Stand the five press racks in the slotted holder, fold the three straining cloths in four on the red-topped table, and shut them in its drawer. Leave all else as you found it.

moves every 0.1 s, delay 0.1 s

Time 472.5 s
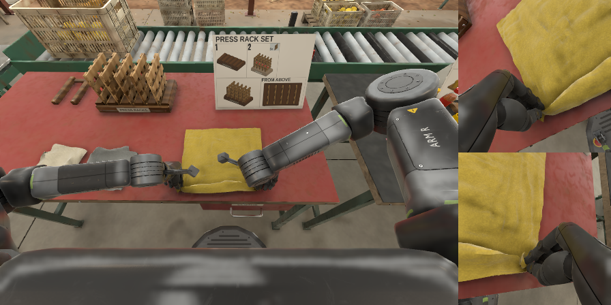C558 R524646307501596472548524584000t513541624i522549625m504550626r488547622l472549609e579558314 L454646307501596473502473404000t513456623i522448626m503450626r488453622l472451609e378580277 E500557

hold
L500499500
R500499500
hold
L501499500
R501500500
hold
Li496529484
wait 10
Rt508541475
Rt507535480i496479489m501490494r499503500l499503501 Lt507466479i497524488m502510493r499497501l499497501
Rt504512494i499500499m500504498r500508500l498511501 Lt504489494i499502498m501495498r500492500l498488502
Rt502486501i500518501m500518500r499519501l499522501 Lt502515500i499486500m501482499r499481501l499477501
Rt502478501i500521501m500522500r500520500l499522500 Lt502525502i499481500r500478501
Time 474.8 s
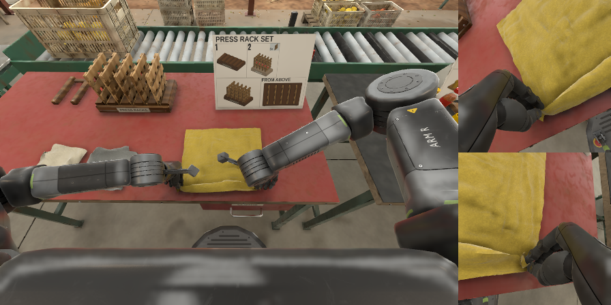C558 R523646307501596472548524584000t513543623i522552626m504553625r487552622l471555610e579558314 L454646307501596473502473404000t513455622i522446626m504445626r487448622l471444611e378580277 E500557

Rt502473502i498522499m501520500r501514500l502515499 Lt502529502i499478498m501482499r501486500l501489499
Rt500486501i499512499m500510500r501510499l501508499 Lt500516501i500488499m500490500r501490499l502493499
Rt500496500i499504499m500503500r500506500l502503499 Lt500504500i500497499m500495500
hold
Rm500499500
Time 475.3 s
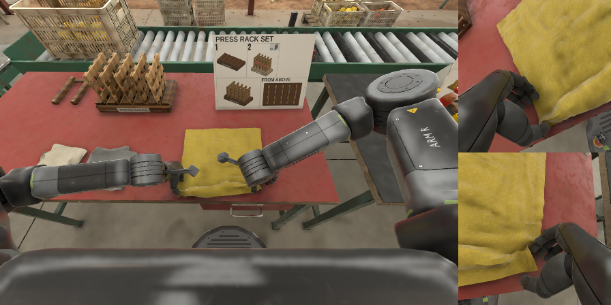C558 R523646307501596472548524584040t515519624i521574625m504574625r488573622l472575609e579558314 L454646307501596473502473404040t515481624i521426625m504426625r488427622l473425610e378580277 E500557

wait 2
R501498499i500501500m500501500r500501500l500501500 Lr500499500l500499500
R501494499501500501500t500494500i500506500m500506500r500507500l500507500 L501494500t500506500i500494500m500494500r500494500l500493500
R501488500502500501500t500489500i500511500m500511500r500511500l500511500 L501488500501501500500t500511500i500489500m500489500r500489500l500489500e498493502
R501482501503499501500t500490500i500509500 L500482500503501500500e498490502
R501477502504498501500l500505500 L500478501504500501500
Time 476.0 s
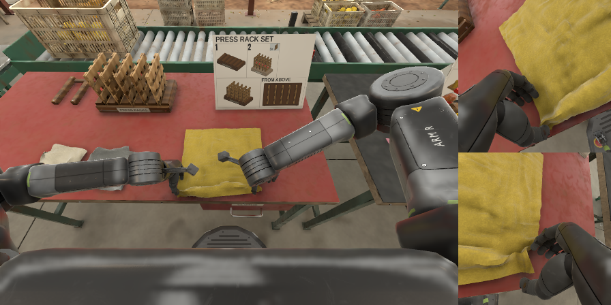C558 R524643307500597474548523585053t515513624i521581625m504581625r487582622l473584609e580557314 L454643308501596474501474404053t515487624i521419625m504419625r488419622l472416610e378579277 E500557

R501476505505494501500 L501476505505500501500
R502477508506491502500 L502477509505500500500
R503482510505492502500 L502482510504500500500
R503487508503494501500e508487497 L502487508503500500500
R502493505e503491499 L502493504
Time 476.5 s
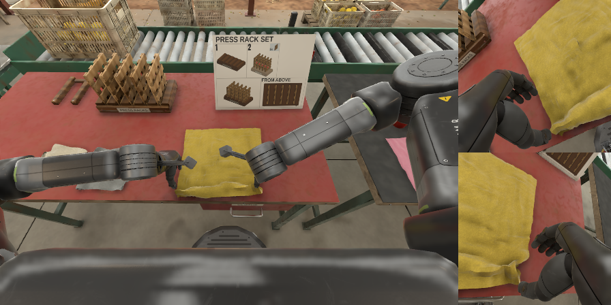C558 R524633311500598482538516591060t515509624i521584625m504584625r487585622l472587609e584549313 L454633311500598481502481402060t515491624i521416625m504415625r488415622l473414610e377575279 E500557

Re501496500 L501497501501500500500
R500500499500500500500
hold
hold
R501499500
R501499501500499500500t500504500i500497500m500497500r500497500l500498500 L500499501t500496500i500503500m500503500r500503500l500501500
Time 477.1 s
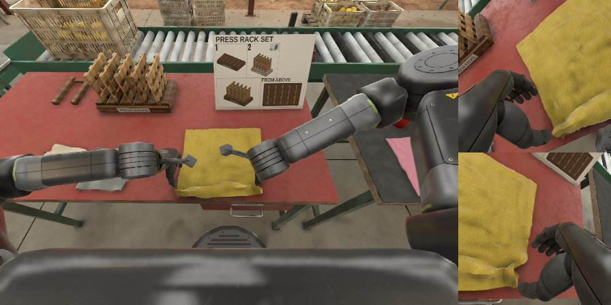C558 R524632312500599483536516592060t515509624i521584625m504584625r487585622l472587609e585547313 L454632312500598482502482402060t515491624i521416625m504415625r488415622l473414610e377575279 E500557

R502499507501497501500t500506500i500498500m500499500r500496500l500496500 L501499507501500500500t500495500i500502500m500501500r500504500l500504500
R502500515503494501500t501515499i500493500m500497500 L502500515503500500500t500486499i500507500m500503500
R503501523505491502500t500502500i500499500m500499500 L503501523505500500500t500499500i500501500m500501500
R504503528506488502500t500509499i500494500m500495500e510493495 L503503527507500500500t500492499i500506500m500504500
R505505529506487502500t499494500i500501500m500499500e512494494 L503504528507500500500t500505500i500499500m500502500
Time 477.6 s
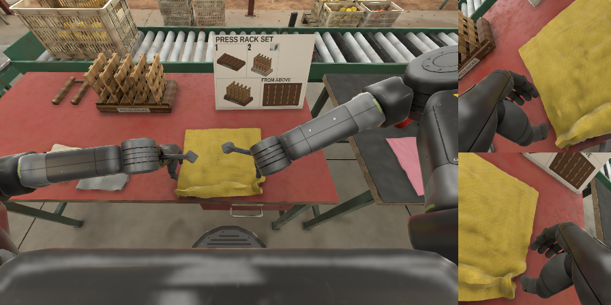C558 R525632318500599486528513595046t516519624i521579625m504582625r487581622l472583609e588546311 L455632318500599486502486401047t515481624i521421625m504418625r488419622l473418610e378575280 E500557

R504506527507486501500e513500494 L503507526507500500500
R504509525507487501500i500503500m500501500e515509493 L502510523507500501500
R504514522506488501500e517517492 L502516520506500501500
R504520517504490501500 L502520515504500500500
R503526512503492501500e508526494 L501525509503500500500
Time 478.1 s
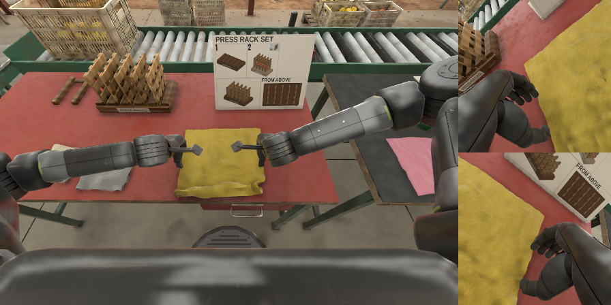C558 R527637332500600497505503600051t515514624i521580625m504580625r487581622l472583609e594548308 L456637331499600497502497400051t515486624i521420625m504420625r488419622l473418610e381579283 E500557

R502525506502495501500e506528494 L500523503
R501518501e504522495 L501517500
R501509499501500500500 L501508499
L500502499
hold
